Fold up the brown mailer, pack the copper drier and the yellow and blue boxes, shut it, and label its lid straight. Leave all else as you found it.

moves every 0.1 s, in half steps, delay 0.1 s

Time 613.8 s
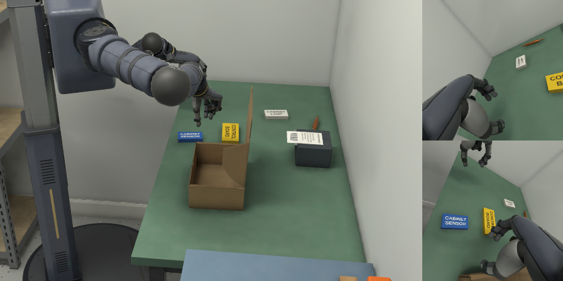C530 R499705642500600500552500585045t516517624i523576626m506577625r490540566l478539560e481631548 L492704713524596511412526460046t515483624i524423625m506423625r490460566l479461560e417703758

B500500420
B500500422
B500500425
B500500429
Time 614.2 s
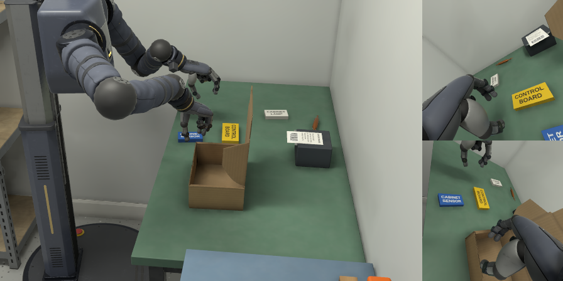C530 R492705617500600500571500571045t516517624i523576626m506577625r490540566l478539560e451631530 L502704688526596505405526482046t515483624i524423625m506423625r490460566l479461560e440703749

B500500432
B500500436
B500500440
B500500445
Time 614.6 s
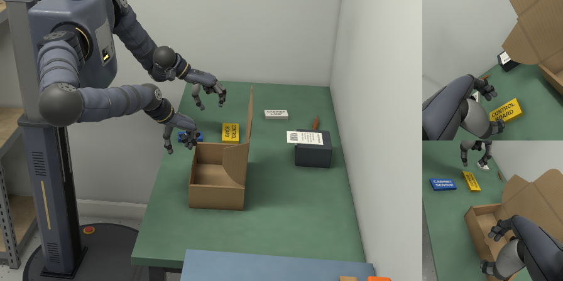C530 R481705598500600500584500555045t516517624i523576626m506577625r490540566l478539560e423631521 L505704666526596500404526501046t515483624i524423625m506423625r490460566l479461560e457703738

B500500449
R501500502 B500500454
B500500459
B500500465
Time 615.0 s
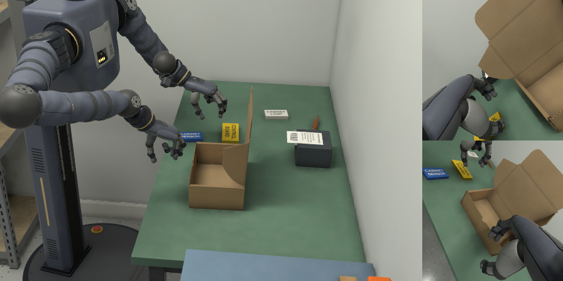C530 R471705586500600500591500542045t516517624i523576626m506577625r490540566l478539560e401631518 L505704649526596496405526516046t515483624i524423625m506423625r490460566l479461560e469703727

L499500503 B500500470
B500500476
R501498502 B500500482
R501498502500498500500 L501500502 B500500488
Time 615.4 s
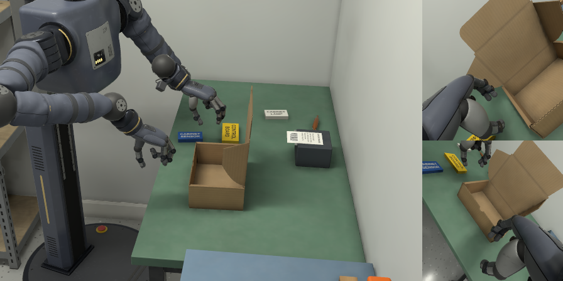C530 R465705580500600500594500534045t516517624i523576626m506577625r490540566l478539560e388631518 L504704640526596494406526524046t515483624i524423625m506423625r490460566l479461560e475703720

R501500502 B500500493
hold
hold
hold
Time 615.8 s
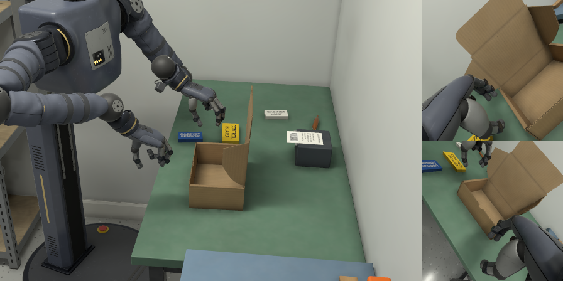C530 R464704579500600500594500533045t516517624i523576626m506577625r490540566l478539560e385631518 L503704638525596493407526525046t515483624i524423625m506423625r490460566l479461560e476703718

R525502476503506501500t499492500i500509500m500508500 L517506539501500502500
R552504451508512502500 L532512580502500506500
R562504442509514503500 L539514599502500506500
R562504442508514502500t500497500 L543512597502498506500e489450618
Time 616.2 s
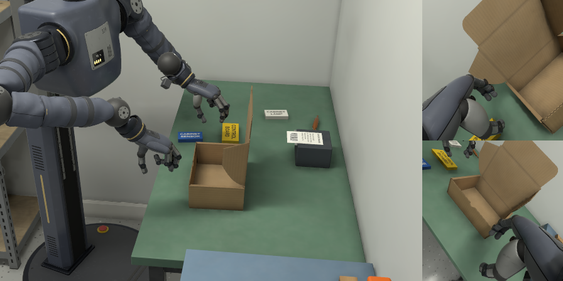C530 R471705572499600504596500528059t515510624i523584626m506584625r490540566l478539560e386631518 L507705649523597494406524525046t515483624i524423625m506423625r490460566l479461560e475700728

R559506441508512502500 L556510580502498506500e498442598
R556506443508512502500 L571508563502500506500e504444574
R536504464506508501500 L584508550502500506500e508452552
L592508544502498506500e513458534
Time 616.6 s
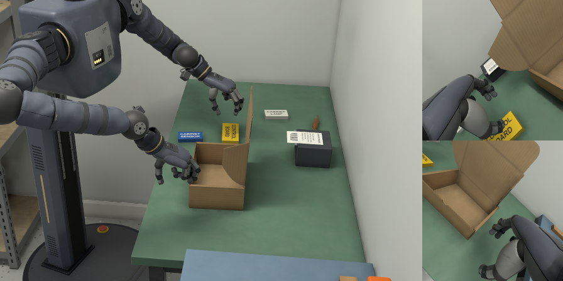C530 R483706561498599510598500519062t515508624i523585626m506585625r490540566l478539560e393629518 L521708665518598496405519525046t515483624i524423625m506423625r490460566l479461560e474689749

R499498498 L595506542502498506500
R498498501 L595504542502498506500
L595504542501500504500
L595506542501500504500
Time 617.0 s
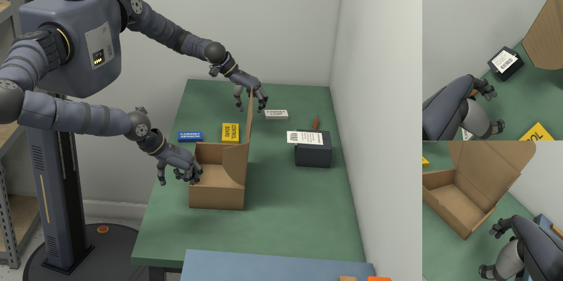C530 R483706560498599510598500519062t515508624i523585626m506585625r490540566l478539560e393629518 L541709675513599497404514524046t515483624i524423625m506423625r490460566l479461560e478681755

L595506542502498506500
L594506541502498506500
L594506541501500504500
L593506542501500504500
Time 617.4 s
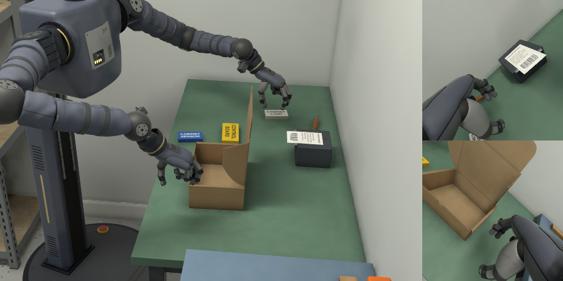C530 R483706560498599510598500519062t515508624i523585626m506585625r490540566l478539560e393629518 L562711684508600498403509524046t515483624i524423625m506423625r490460566l479461560e483677753

L593506542502498506500
L594508541503498505500
L594508541503500505500
L594506541501500504500
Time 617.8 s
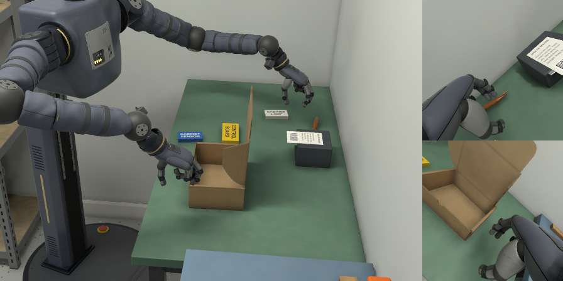C530 R483706560498599510598500519062t515508624i523585626m506585625r490540566l478539560e393629518 L582712693504600499403504523046t515483624i524423625m506423625r490460566l479461560e490675746

L592508540501498504500
L584518536502498503500
L552552521504500502500
L516580506
